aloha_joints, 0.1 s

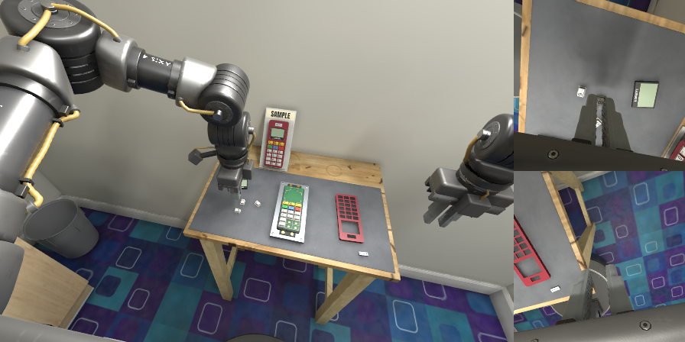R joints 121 45 -123 123 -70 13 -9, 447 -318 111, 0 0 -100, -13 -99 0, 18. L joints 106 17 -114 107 -68 9 87, 489 128 51, 0 0 -100, 100 -3 0, 8. Torso joints 607. Base. Camera 128 14 540, 67 11 -73, 17 -99 0
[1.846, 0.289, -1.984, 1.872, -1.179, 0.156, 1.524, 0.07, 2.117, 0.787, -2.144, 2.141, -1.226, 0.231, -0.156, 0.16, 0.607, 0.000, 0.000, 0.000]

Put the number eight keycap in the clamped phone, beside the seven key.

[1.841, 0.129, -1.942, 1.849, -1.178, 0.168, 1.660, 0.05, 2.115, 0.787, -2.144, 2.142, -1.225, 0.229, -0.156, 0.16, 0.607, 0.000, 0.000, 0.000]
